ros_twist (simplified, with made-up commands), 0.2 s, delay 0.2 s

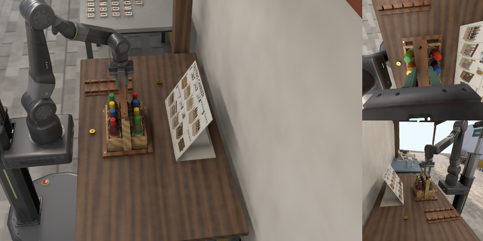R 425 120 251, 0 0 -100, 100 1 0, 29. Base. Camera 438 -1366 1500, 13 69 -71, 99 -14 4

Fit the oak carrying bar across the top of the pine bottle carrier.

twist: {linear: {x: -0.002, y: -0.002, z: -0.025}, angular: {x: 0.00, y: 0.00, z: 0.00}}
gripper: {position: 0.000}
cmd_vel: {linear: {x: 0.000, y: 0.000}, angular: {z: 0.00}}
